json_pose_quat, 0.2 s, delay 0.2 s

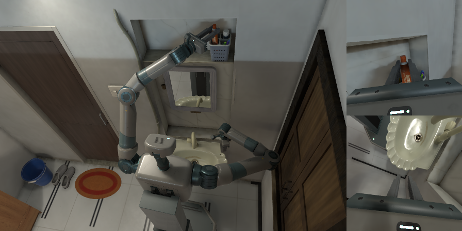R 471 -279 1063, 0 0 -100, 95 31 0, 27. L 681 -186 1952, 81 -58 2, -58 -81 -1, 28. Base. Camera -476 -379 2827, 54 25 -80, 24 -96 -14
{"right": {"position": [0.471, -0.279, 1.063], "rotation": [0.001, 0.586, 0.810, 0.000], "gripper": 0.027}, "left": {"position": [0.681, -0.186, 1.952], "rotation": [0.216, 0.665, -0.217, 0.681], "gripper": 0.028}, "base": [0.000, 0.000, 0.000]}

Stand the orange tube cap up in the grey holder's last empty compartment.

{"right": {"position": [0.470, -0.280, 1.063]}, "left": {"position": [0.687, -0.191, 1.900], "rotation": [0.209, 0.685, -0.223, 0.661], "gripper": 0.024}}
